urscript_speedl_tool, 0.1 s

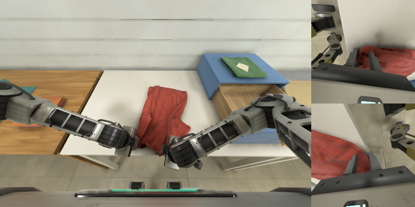R 59 521 127, -10 96 25, -24 22 -94, 34. L -100 521 162, 20 96 18, 18 -22 96, 34. Base. Head 0 52. Camera 1327, 0 78 62, 100 0 0

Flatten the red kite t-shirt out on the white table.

speedl(in_tool([-0.007, -0.043, -0.084, 0.00, 0.00, 0.00]), a=5) # right
rq_move(166) # right
speedl(in_tool([-0.008, 0.048, -0.082, 0.00, 0.00, 0.00]), a=5) # left
rq_move(166) # left
set_base([0.000, 0.000, 0.00])
set_head([0.00, 0.00])
